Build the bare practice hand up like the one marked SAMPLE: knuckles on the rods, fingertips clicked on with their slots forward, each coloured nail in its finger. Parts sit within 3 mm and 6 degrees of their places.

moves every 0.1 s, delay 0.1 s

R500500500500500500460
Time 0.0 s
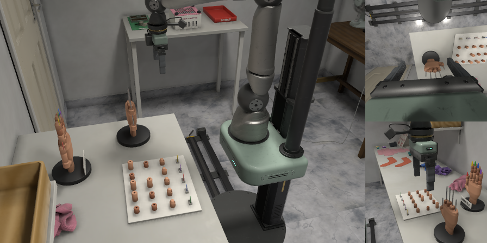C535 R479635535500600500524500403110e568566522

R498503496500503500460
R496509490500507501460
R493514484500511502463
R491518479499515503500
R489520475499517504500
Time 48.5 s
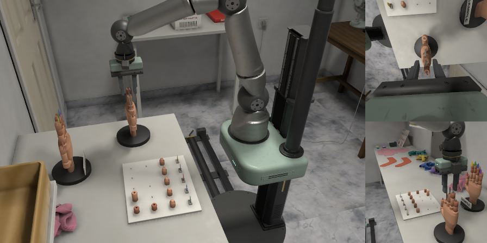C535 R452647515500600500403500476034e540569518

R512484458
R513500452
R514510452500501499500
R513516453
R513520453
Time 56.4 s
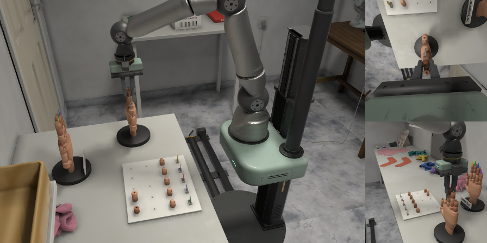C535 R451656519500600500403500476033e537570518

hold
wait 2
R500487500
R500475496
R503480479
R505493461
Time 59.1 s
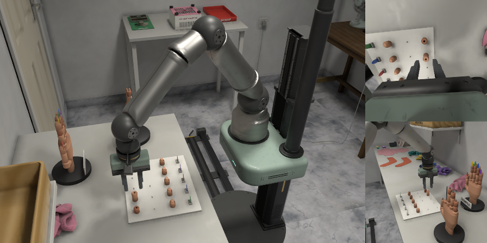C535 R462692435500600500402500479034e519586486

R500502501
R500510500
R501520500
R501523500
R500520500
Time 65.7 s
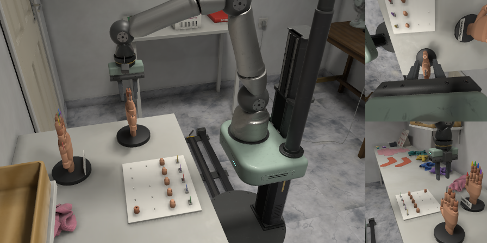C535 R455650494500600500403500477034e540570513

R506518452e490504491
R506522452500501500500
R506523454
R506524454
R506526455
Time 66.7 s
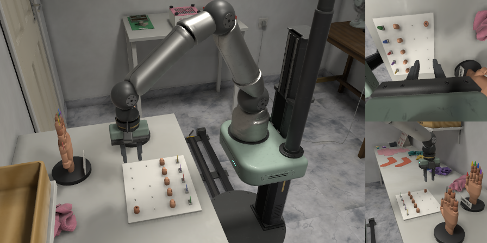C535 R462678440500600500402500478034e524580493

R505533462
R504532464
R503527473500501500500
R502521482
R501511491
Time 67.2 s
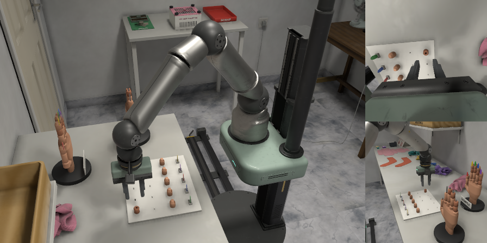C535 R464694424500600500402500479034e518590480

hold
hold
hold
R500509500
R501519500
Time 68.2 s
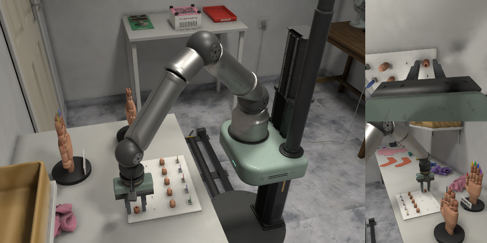C535 R464704423500600500402500479034e515594477

R500500500500500500466
hold
hold
hold
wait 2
R499488500
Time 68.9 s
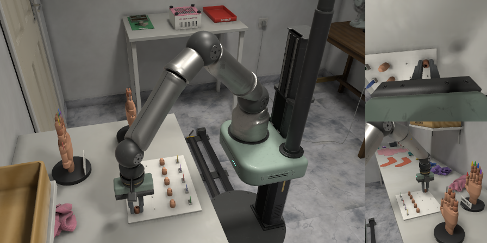C535 R465704423500600500402500479017e515594477

R499475501
R499463507e509484516
R498457513500499500500
R497457524
R497461532
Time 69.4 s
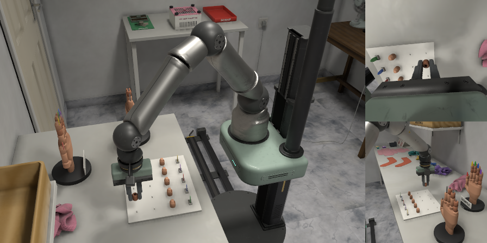C535 R463684429500600500402500478017e521585486

R495467539
R495471542
R495475545
R494478547500499500500
R493480548
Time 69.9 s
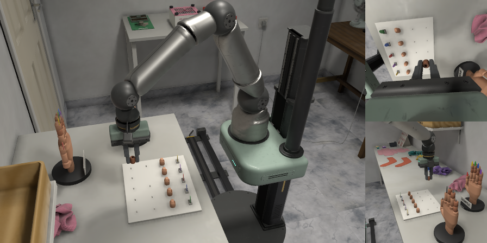C535 R461670450500600500402500478017e530575500

R494481548
R494482548
R494483549501499500500
R494483549
R494483549
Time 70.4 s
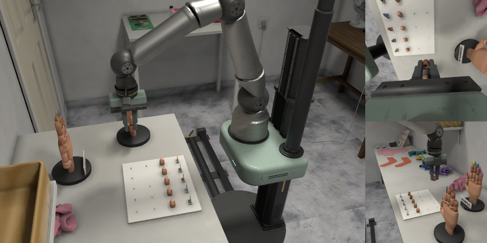C535 R457659477500600500403500477017e537571511

R494482548
R494481548
R494480546500499500500
R494480544
R495483535
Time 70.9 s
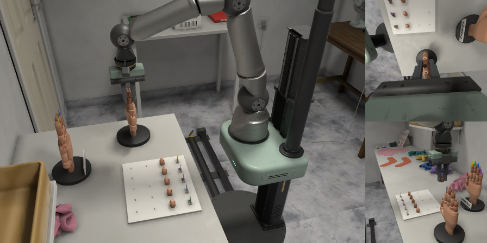C535 R453648506500600500403500476017e541569517

R497488524
R498494512
hold
R500500500
hold
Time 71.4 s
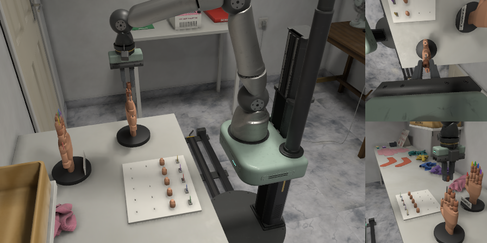C535 R452644513500600500403500476017e541569518

R500501500500500500504
R500507500
R500513500
R500514500
R500513499
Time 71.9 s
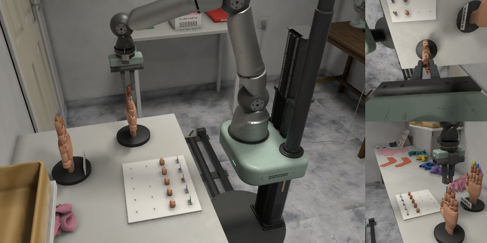C535 R452649513500600500403500476017e540569518

R500513500
R500514500
R500515500
R500516500
R500510500
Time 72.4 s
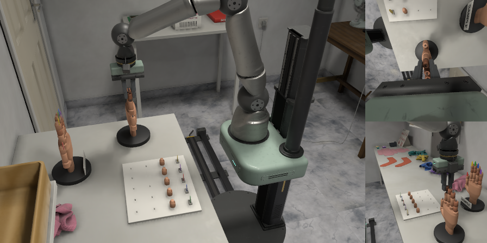C535 R452657513500600500403500476017e538570518

hold
hold
R500500500500500500517
hold
hold
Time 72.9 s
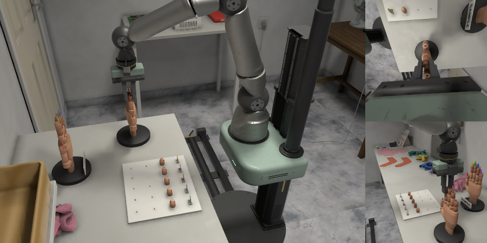C535 R453658513500600500403500476034e538570518

hold
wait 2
R500488500
R501477498
R511479487
R520489474
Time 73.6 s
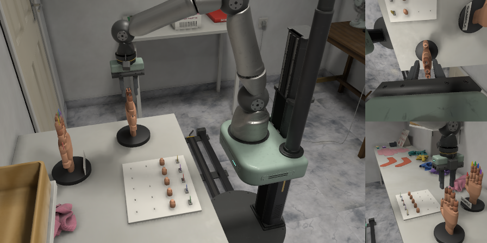C535 R454651511500600500403500476034e542569518

R526505468500501500500
R526519467
R526527468
R525530470
R523533472500501500500
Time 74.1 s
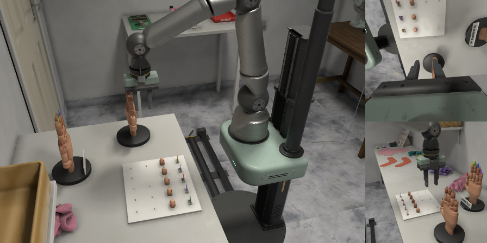C535 R469661493500600500403500477034e549567516

R521535474
R519538477500501499500
R517540479
R514542482
R512541486
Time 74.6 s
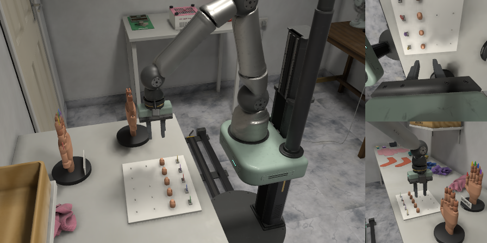C535 R480685480500600500402501478034e544569511

R508533491
R504523495500501501500
R502512498
hold
R500500500
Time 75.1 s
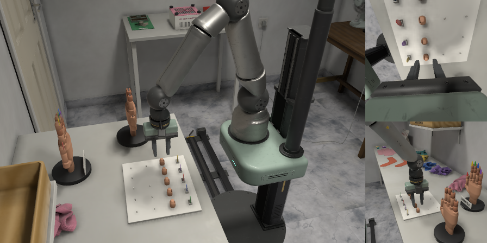C535 R481693478500600500402500479034e538571508

hold
R500502500
R500511500
R500521499500499499500
R500524499
R500520500
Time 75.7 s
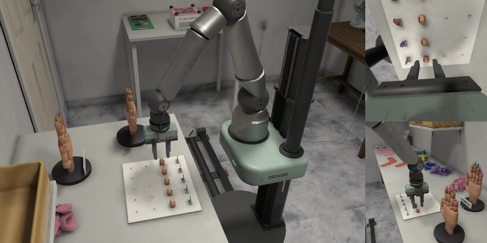C535 R481700478501600500402501478034e532573505

R500511501
R500504500
hold
R500500500500500501466
hold
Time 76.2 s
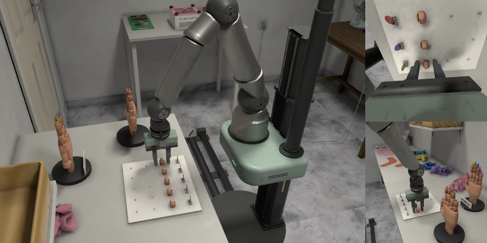C535 R481704478500600500402500478034e530574504

hold
hold
hold
hold
R500490500
R499478501
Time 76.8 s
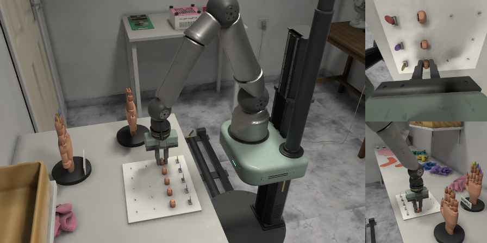C535 R481701478500600500402500478017e532573505

R497466503
R494459506500499499500
R490457511
R484459516
R479463521
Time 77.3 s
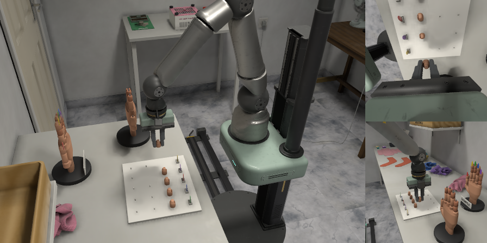C535 R477681483500600500403500477017e544569512

R477467523500499500500
R474471526
R472474528
R471479529
R472484529500499500500
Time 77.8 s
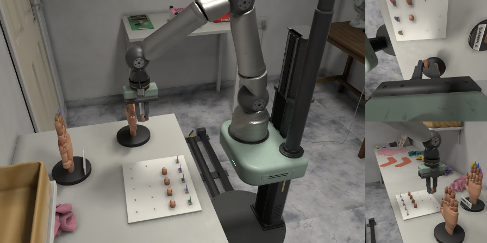C535 R462665497500600500403500476017e542569515

R477491524
R483496517
R491499509
hold
hold
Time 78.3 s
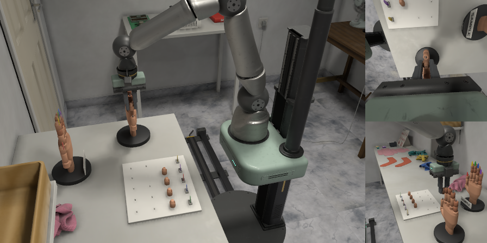C535 R454662505500600500403500476017e537570516

hold
R500507499
R500514499e495502503
R500515499
R501512500
R500511499
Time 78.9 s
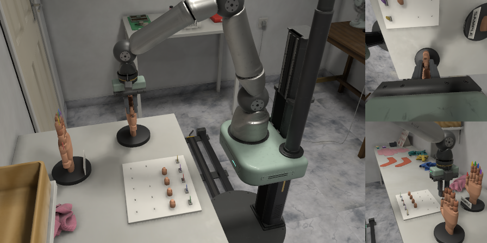C535 R454668505500600500403500476017e535571516

R500510500
R500512500
R500514500
R500512500
R500511500
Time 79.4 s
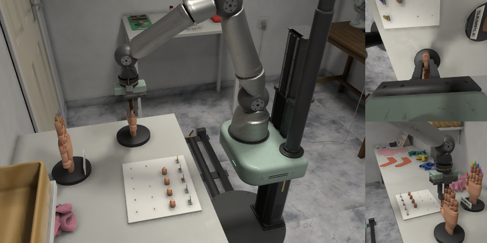C535 R454670505500600500403500476017e534571516

hold
hold
R500504500
R500499500
R500498500
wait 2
R500498500500500501517
hold
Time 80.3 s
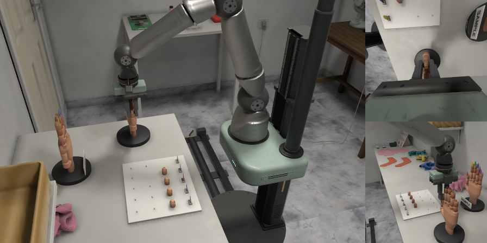C535 R454670505500600500403500476017e535571516

R500498500500500500500
hold
R500500500
hold
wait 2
R500488500
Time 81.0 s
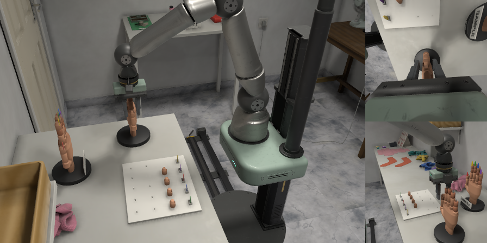C535 R454669505500600500403500476034e535571516

R502477497
R513483483
R523497469500501500500
R528509463
R528517462
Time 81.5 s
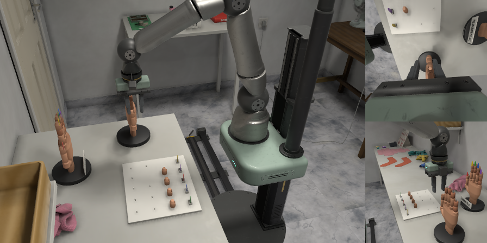C535 R461664496500600500403500476034e543569515

R526523463500501500500
R526525465
R525528467
R524531468500501499500
R521534471
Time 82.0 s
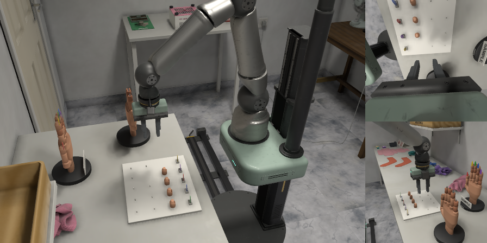C535 R476678476500600500403500478034e542569510

R519535474499501500500
R514529482
R508522490
R503512495
R501504498500500500500
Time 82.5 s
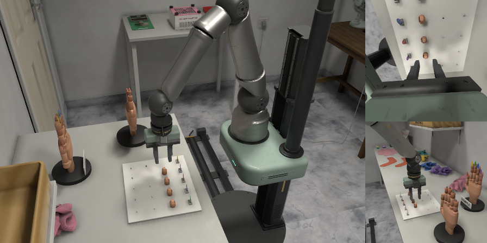C535 R484694466500600500402500479034e536572504

hold
hold
R500510500
R500521500500499500500
R500524500
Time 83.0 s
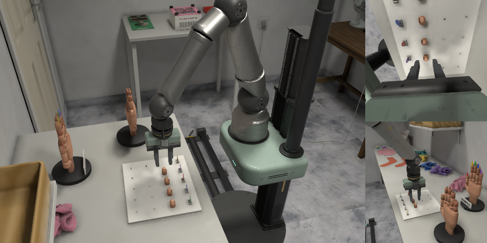C535 R484697466500600500402500479034e533573502

R500520500
R500512500
hold
hold
R500500500500500500466
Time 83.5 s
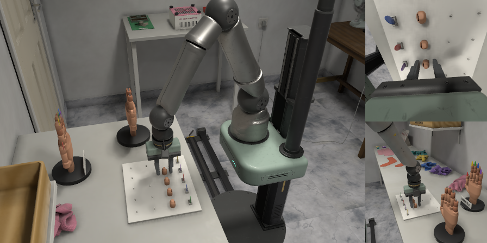C535 R484704465500600500402500478034e530575500

hold
hold
hold
hold
hold
R500488501
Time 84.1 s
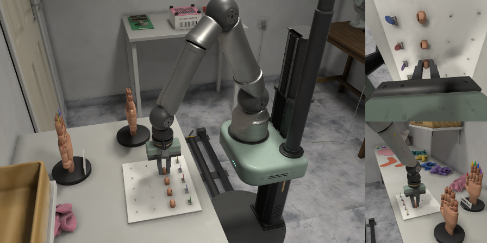C535 R484704465500600500402500478017e530575500

R499474502
R496461508
R491454515
R488453522
R486456526
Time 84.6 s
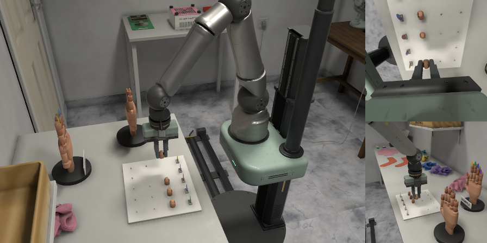C535 R481683472500600500402500478017e542569509

R484459529500499500500
R482460532
R481462534
R481464535
R480466536
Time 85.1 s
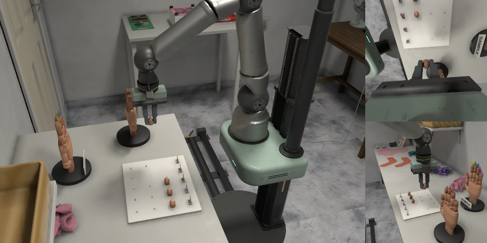C535 R471661490500600499403500477017e550567516

R479467537
R478469539501499500500
R478472541
R477477542
R476483543500500500500
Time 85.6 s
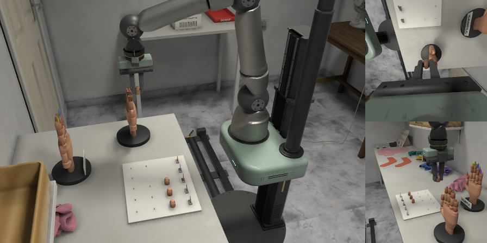C535 R457643514500600500403500476017e547568518

R476496544
R478508541
R484517529
R491521516
R497513506
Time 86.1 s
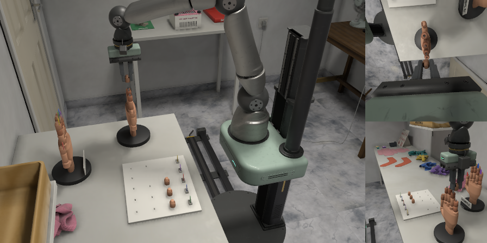C535 R448649530500600500403500476017e536571521

R499504501500499500500
hold
hold
R501508500
R500515500
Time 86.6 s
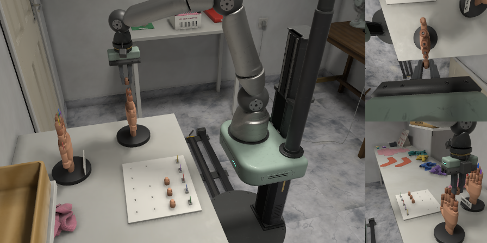C535 R448652530500600500403500475017e535571521

R499515500
R500512500
R501510500
R500509500
R500512500
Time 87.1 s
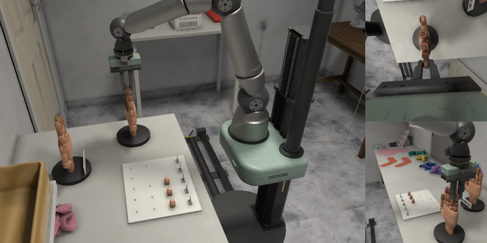C535 R448657530500600500403500475017e534571521

R500513500
R500511500
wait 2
R500505500
R500499500
R500498500
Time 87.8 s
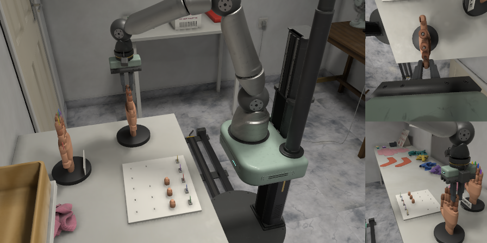C535 R448657530500600500403500475017e534572521

hold
hold
R500498500500500500517
hold
hold
hold
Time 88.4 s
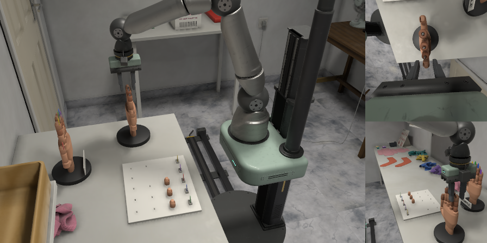C535 R448657530500600500403500475034e534571521

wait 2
R500487500
R501474498
R507471485
R513477471500501500500
R519489461
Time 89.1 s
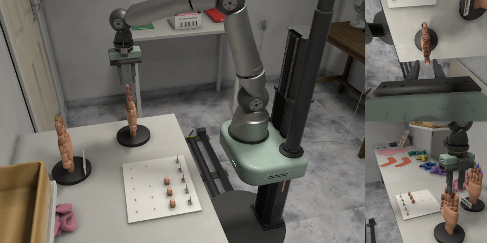C535 R451646524500600500403500476034e540569520

R521501458
R522510456
R522514456
R521517457500501500500
R520520458
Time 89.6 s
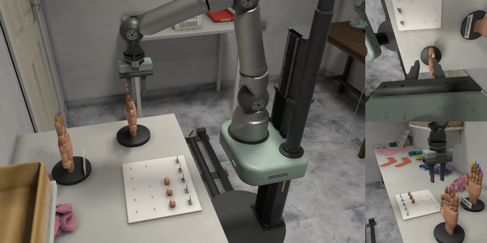C535 R464652497500600500403500477034e549567517

R520521459
R520523460
R520525461
R519526461
R518528462500501500500
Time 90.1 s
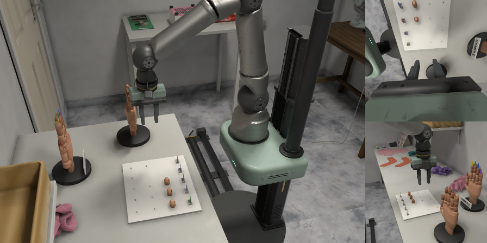C535 R475664477500600500403500477034e549568513

R518530464
R517532466
R516534468
R514537470
R512537475499501500500e478509485
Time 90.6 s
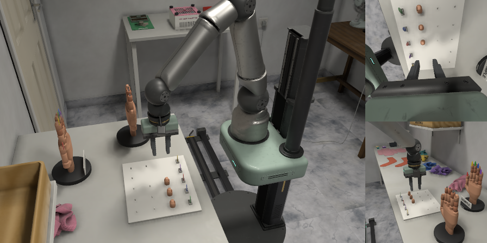C535 R484683459500600501402500478034e541571504

R509531483
R505523490
R503512495
R501504499
hold
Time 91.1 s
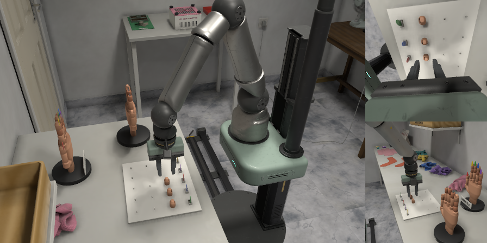C535 R487694453500600500402500479034e534574500

hold
R500511500500499500500
R500521499
R499524499
R500520500
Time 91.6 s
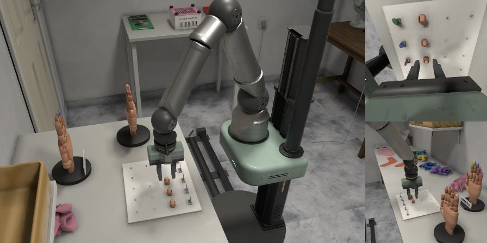C535 R487701453500600500402500478034e530576497

R500512501
hold
R500500500
R500500500500500500466
hold
